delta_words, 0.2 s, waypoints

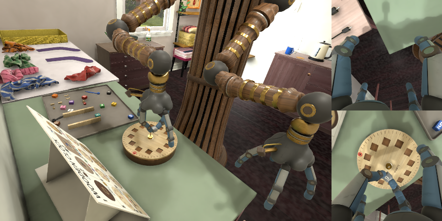R 1 492 623, 0 100 1, 79 0 62, 18, tips 0 -16 179, 115 0 177, 0 21 179, -116 0 176. L 411 496 406, 0 100 0, -87 0 50, 195, tips 0 110 179, 110 0 179, 0 -110 179, -110 0 179. Base. Camera 603, 6 54 84, 99 -10 0

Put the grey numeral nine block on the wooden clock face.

R right 46 down 20 near 24 ccw 16 close 14t500508496i501500500m500488494r500500500 L right 1 down 1 B500500500
